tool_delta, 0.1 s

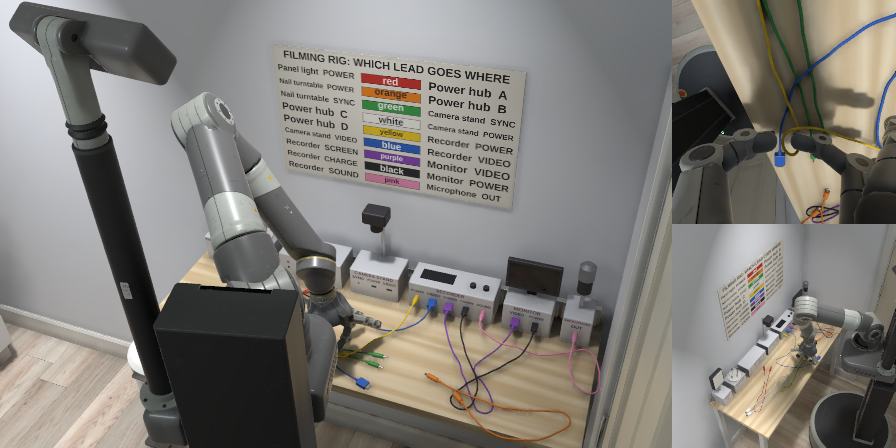R -77 1262 1204, 9 100 -4, 67 -3 74, 16, tips 0 -21 158, 30 125 157, 0 18 160, -30 125 157. Base. Camera 1312, -3 59 81, 100 6 0

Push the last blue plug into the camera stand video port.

R473497503499501499501t500500500i500500500m500501500r500500500
